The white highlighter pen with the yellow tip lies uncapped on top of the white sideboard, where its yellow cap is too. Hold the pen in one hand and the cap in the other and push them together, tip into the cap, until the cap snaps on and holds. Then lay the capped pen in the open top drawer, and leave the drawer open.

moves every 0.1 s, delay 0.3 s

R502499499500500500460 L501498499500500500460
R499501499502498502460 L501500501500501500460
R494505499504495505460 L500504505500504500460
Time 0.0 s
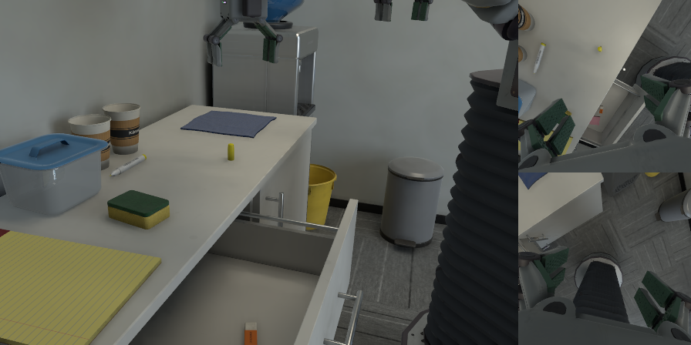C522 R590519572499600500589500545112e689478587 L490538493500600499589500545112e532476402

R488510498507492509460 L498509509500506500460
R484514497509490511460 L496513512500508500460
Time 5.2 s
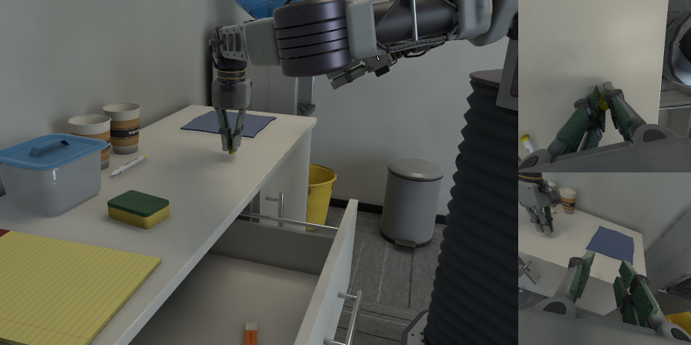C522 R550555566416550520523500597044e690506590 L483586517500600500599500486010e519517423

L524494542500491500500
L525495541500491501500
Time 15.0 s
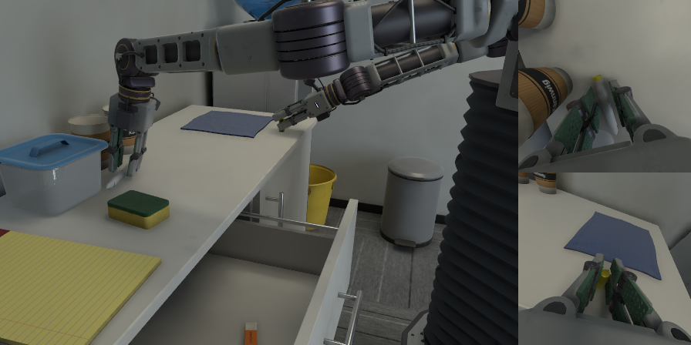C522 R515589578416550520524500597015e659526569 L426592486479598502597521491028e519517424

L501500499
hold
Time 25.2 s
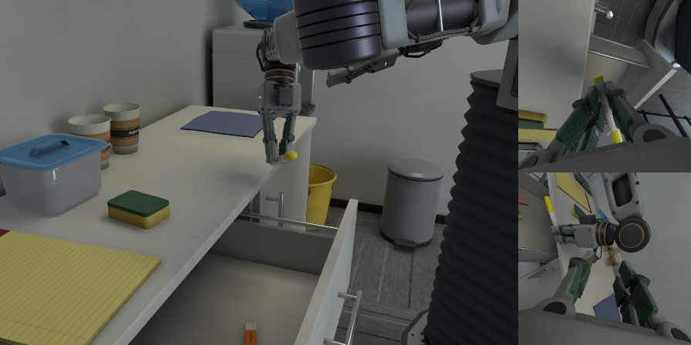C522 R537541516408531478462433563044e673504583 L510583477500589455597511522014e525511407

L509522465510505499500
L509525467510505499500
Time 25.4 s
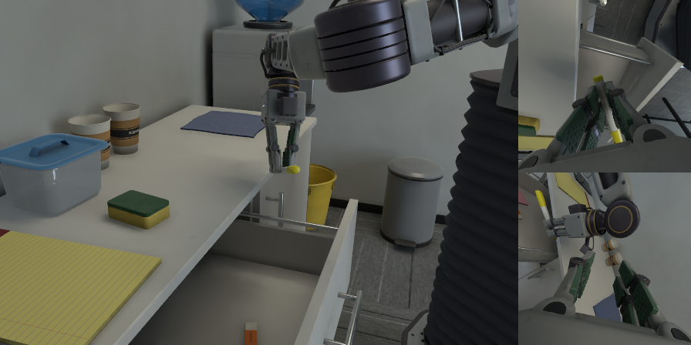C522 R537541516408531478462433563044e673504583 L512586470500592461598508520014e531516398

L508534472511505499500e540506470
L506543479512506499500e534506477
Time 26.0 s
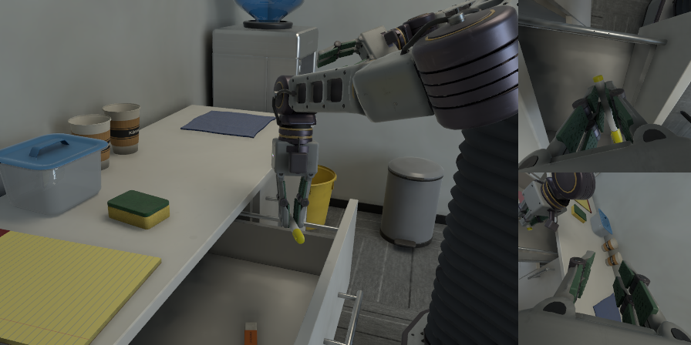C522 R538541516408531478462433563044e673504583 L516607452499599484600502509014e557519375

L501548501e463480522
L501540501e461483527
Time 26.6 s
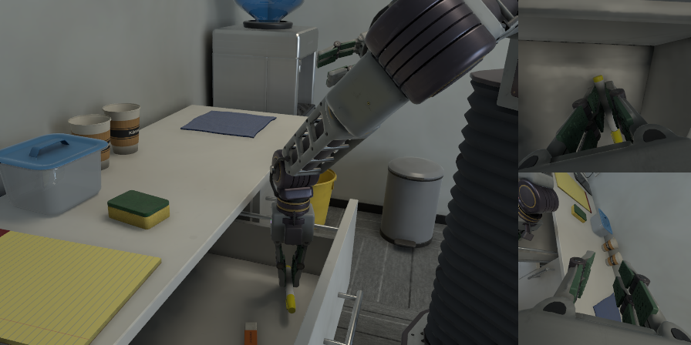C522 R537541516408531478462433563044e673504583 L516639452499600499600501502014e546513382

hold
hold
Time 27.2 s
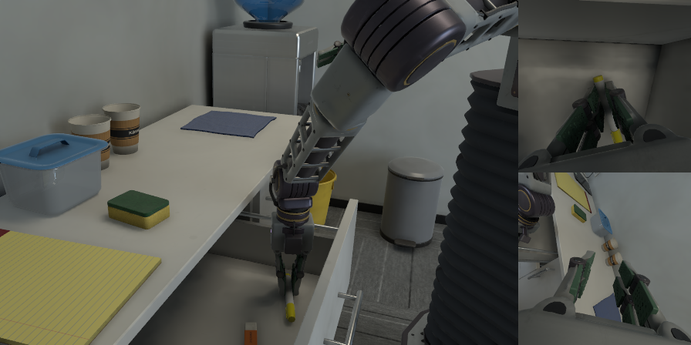C522 R537541516408531478462433563044e673504583 L516642452499600500600501502014e540511387

hold
hold
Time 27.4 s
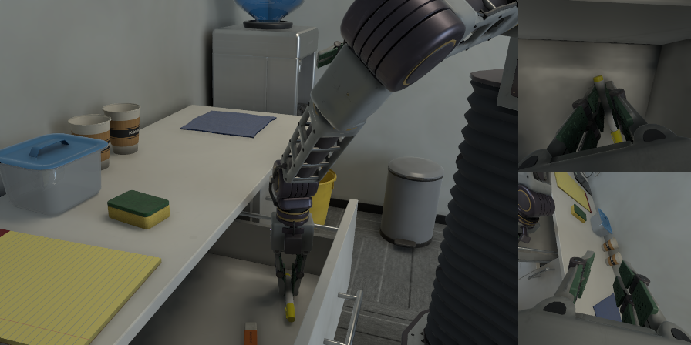C522 R537541516408531478462433563044e673504583 L516642452499600499600501502014e540511387

L500498500501500500500
hold
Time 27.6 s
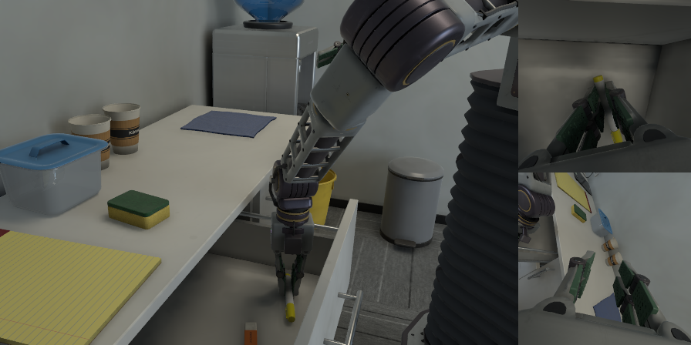C522 R537541516408531478462433563044e673504583 L516642453499600499600501502014e539511387

L501499499
L501501500e492496508
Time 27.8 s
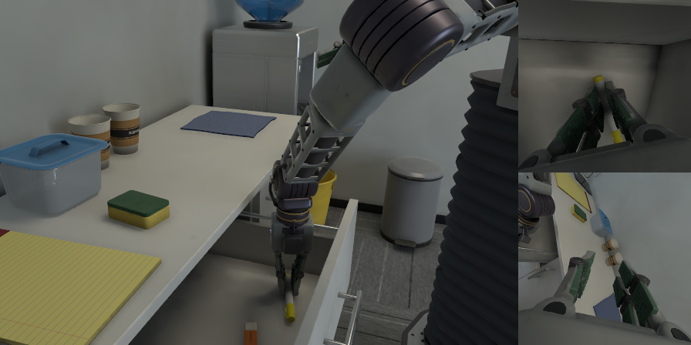C522 R537541516408531478462433563044e673504583 L516642453499600500600501502014e539511388

L501503500e489494511
L501503500e489496512
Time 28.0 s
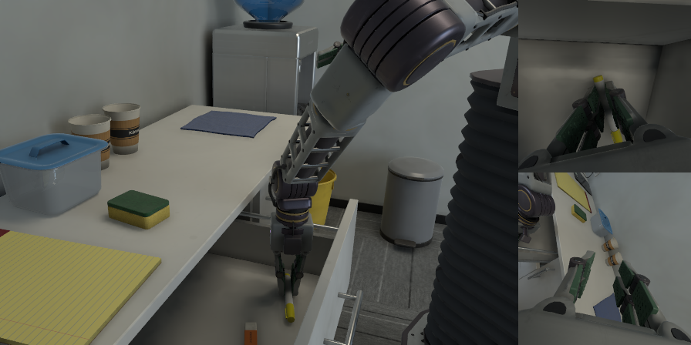C522 R537541516408531478462433563044e673504583 L516642453499600500600501502014e540511387

L501503500e491497510
L501498500e500501500
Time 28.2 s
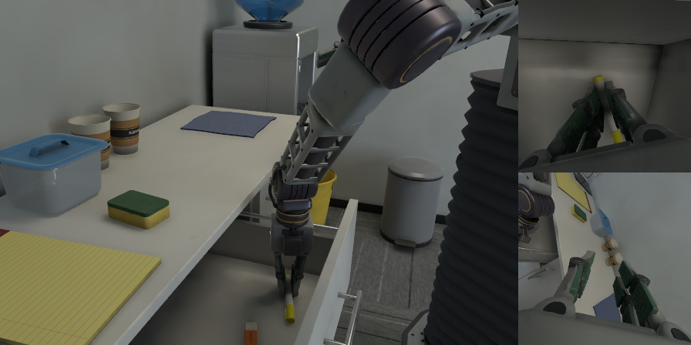C522 R537541516408531478462433563044e673504583 L516643453499600500600501502014e539511388

Le502502498
L501498499
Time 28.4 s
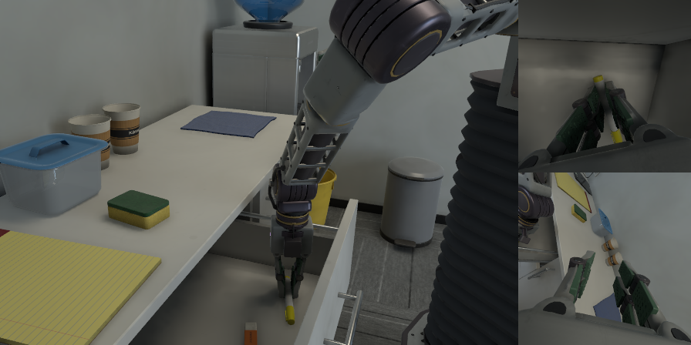C522 R537541516408531478462433563044e673504583 L516644453499600500600501502014e537509390

hold
hold
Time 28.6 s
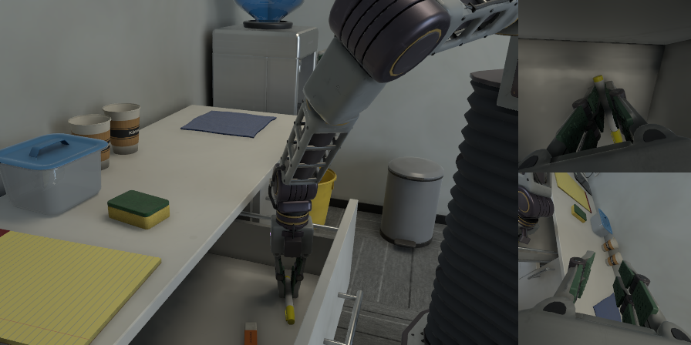C522 R537541516408531478462433563044e673504583 L516644453499600500600501502014e536509390

hold
L501498500500500500530
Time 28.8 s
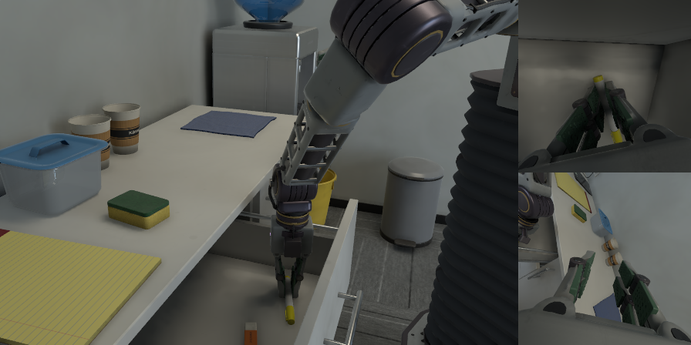C522 R537541516408531478462433563044e673504583 L516644453499600500600501502014e537509390

hold
hold
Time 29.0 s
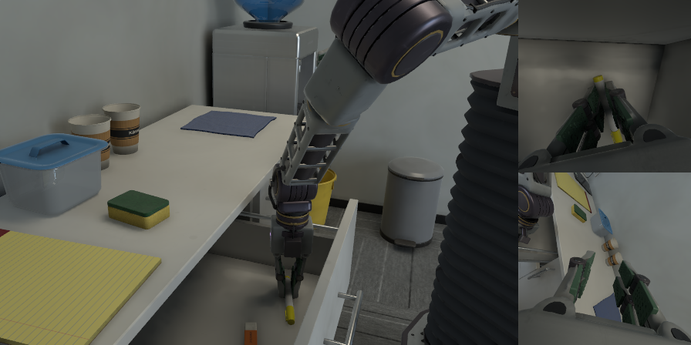C522 R537541516408531478462433563044e673504583 L516644453499600500600501502014e537509390

hold
L501497500
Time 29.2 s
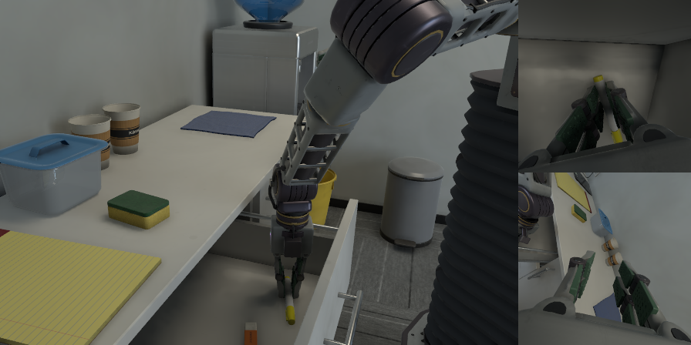C522 R537541516408531478462433563044e673504583 L516644453500600500600500502022e537509390

L501489499e501497499
L501479499e505489493
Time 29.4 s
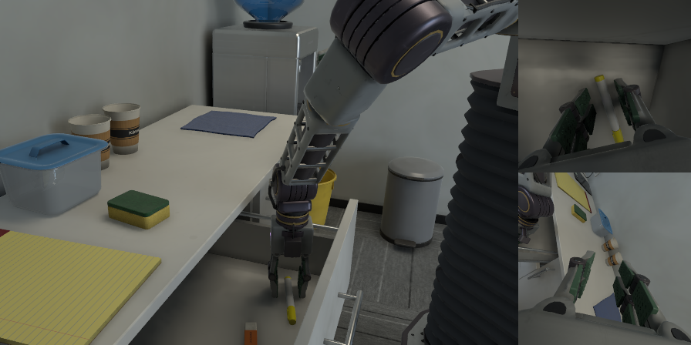C522 R537541516408531478462433563044e673504583 L516644453500600500600500502044e537509390

L501468499e509485489
L501459500e510479488
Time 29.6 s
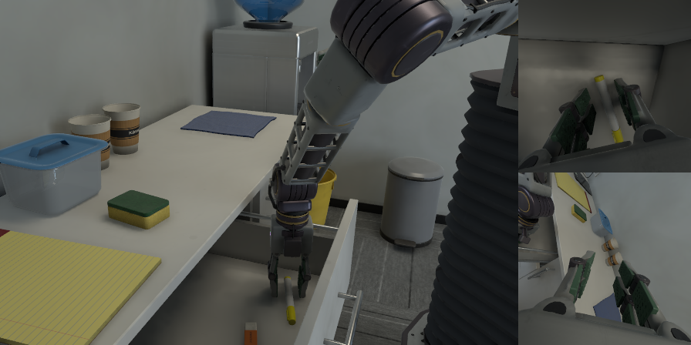C522 R537541516408531478462433563044e673504583 L516643453499600500600500502044e537509390

Re497500499 L501454500e514478486
L501450500
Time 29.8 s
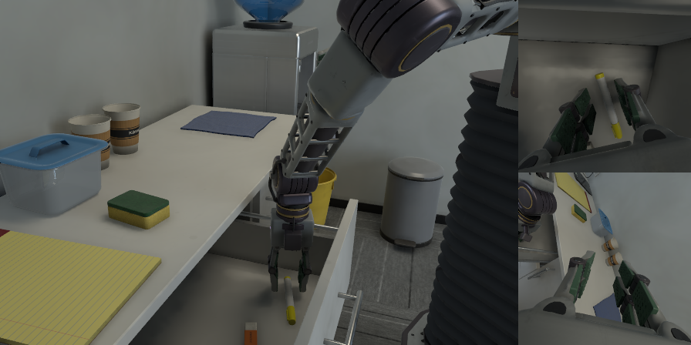C522 R537541516408531478462433563044e673504583 L516638452499600500600501502044e538507388

L501450500
L501448500e524490482
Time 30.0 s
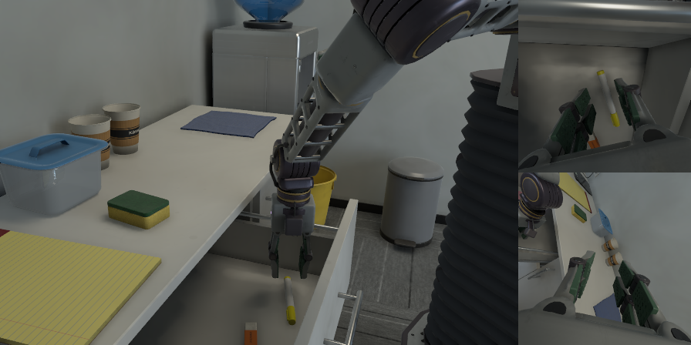C522 R537541516408531478462433563044e673504583 L516629452499600500600501502044e541503385

L501449500e523492484
L501449500e522493486
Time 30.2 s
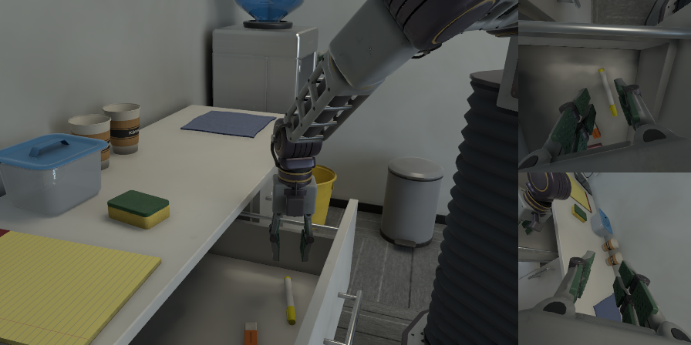C522 R537542516408531478462433563044e673504583 L516622452499600500600501502044e546499381

L502453500e518495490
L501457500e515496492
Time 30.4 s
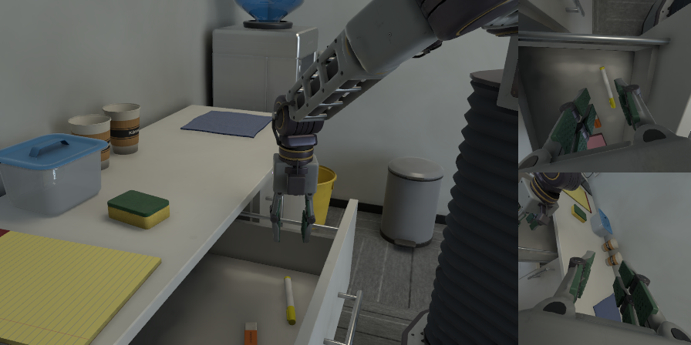C522 R537541516408531478462433563044e673504583 L516608452499600500600501502044e551496377

L501466500e511498494
L501474500e506500498
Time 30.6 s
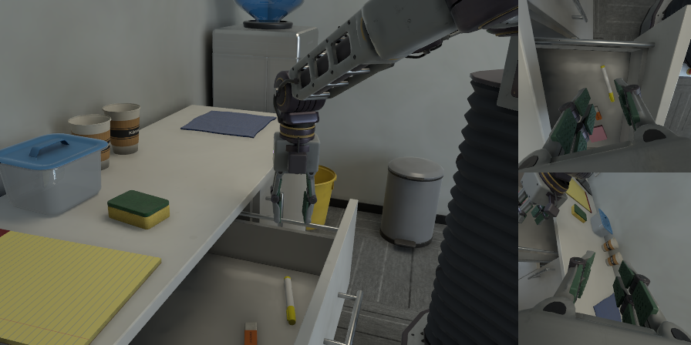C522 R537541516408531478462433563044e673504583 L516598452499600500600501502044e557494374

L501485500
hold
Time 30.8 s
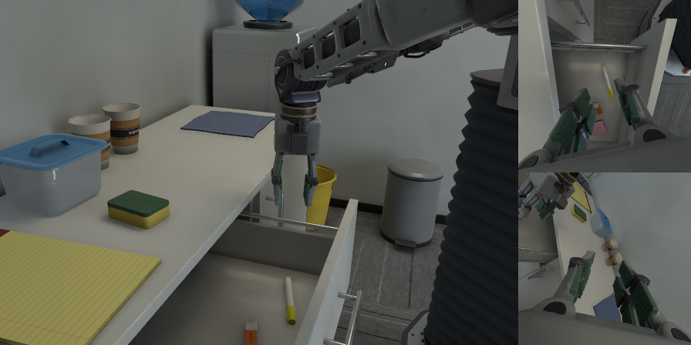C522 R537541516408531478462433563044e673504583 L516590453499600500600501502044e561493371

hold
hold
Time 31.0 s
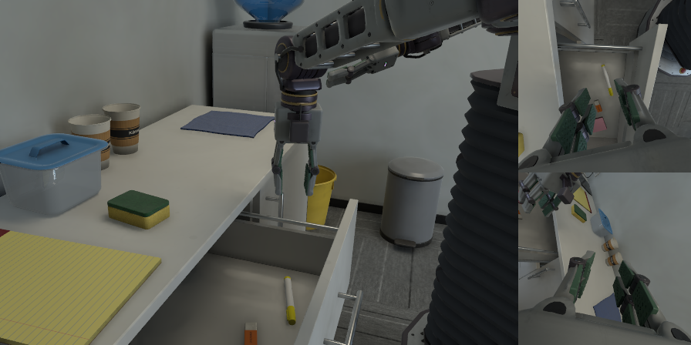C522 R537541516408531478462433563044e673504583 L516585453499600500600501502044e563493370

L501498500
hold
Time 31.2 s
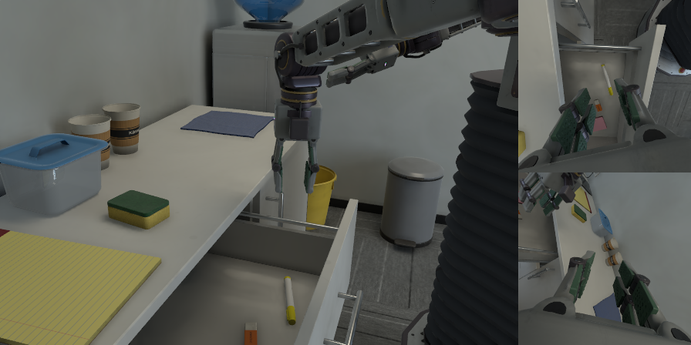C522 R537541516408531478462433563044e673504583 L516585453500600500600500502044e563493370

hold
hold
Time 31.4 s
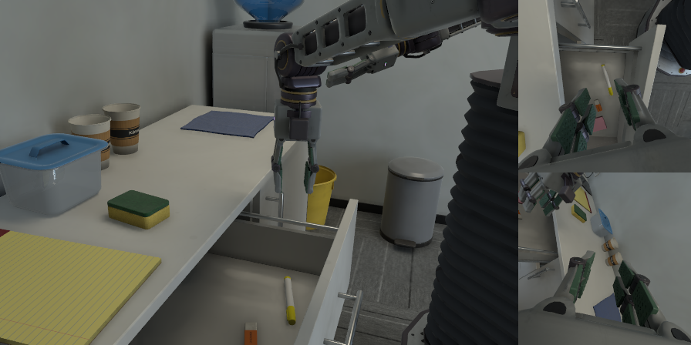C522 R537541516408531478462433563044e673504583 L516585453500600500600500502044e563493370

hold
hold
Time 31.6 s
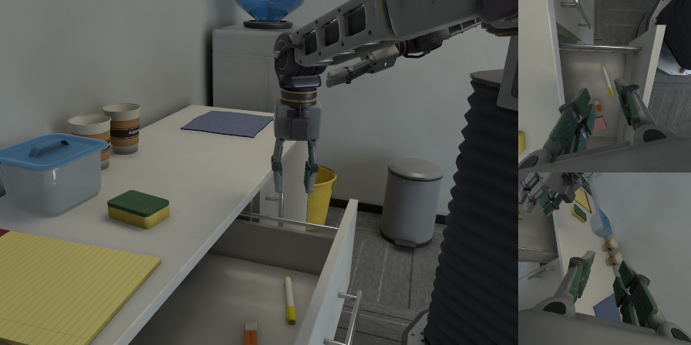C522 R537541516408531478462433563044e673504583 L516585453500600500600500502044e563493370

hold
hold
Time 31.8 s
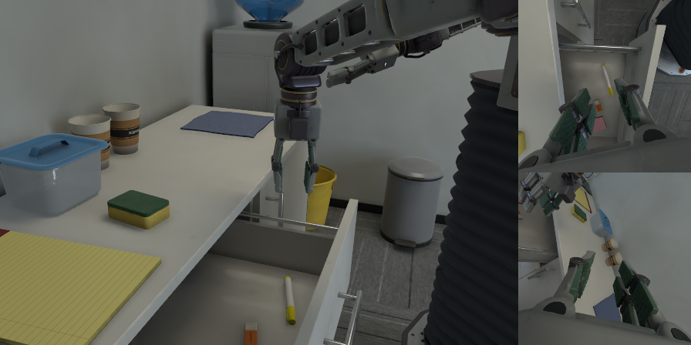C522 R537541516408531478462433563044e673504583 L516585453500600500600500502044e563493370

hold
hold
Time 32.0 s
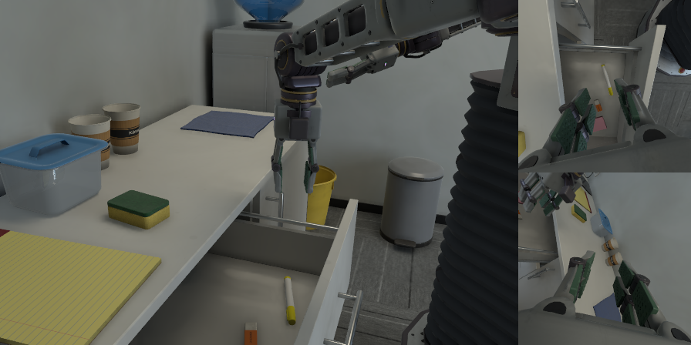C522 R537541516408531478462433563044e673504583 L516585453500600500600500502044e563493370

hold
hold
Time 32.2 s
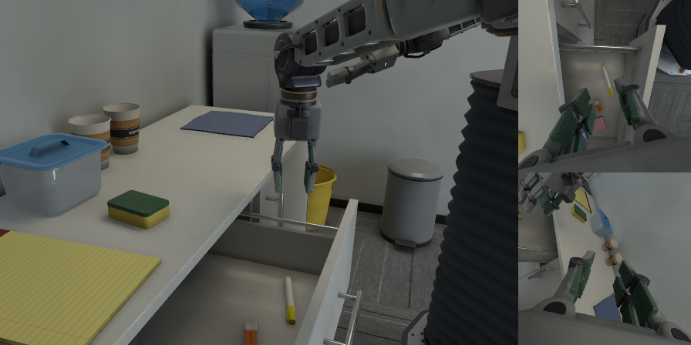C522 R537541516408531478462433563044e673504583 L516585453500600500600500502044e563493370

hold
hold
